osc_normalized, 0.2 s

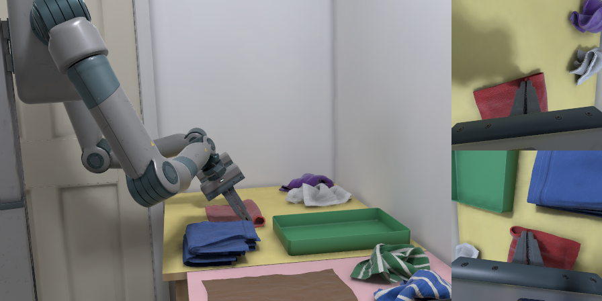R 564 -93 786, 48 -11 -87, -84 20 -50, 4. L 610 120 782, 48 -11 -87, 85 -19 49, 3. Base. Camera 7 -1509 1267, 33 93 -17, 94 -34 -5

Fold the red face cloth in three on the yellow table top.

[-0.002, 0.001, 0.007, -0.005, -0.011, 0.000, 0.82, -0.004, -0.003, 0.005, -0.005, -0.008, 0.000, 0.72, 0.000, 0.000, 0.000]
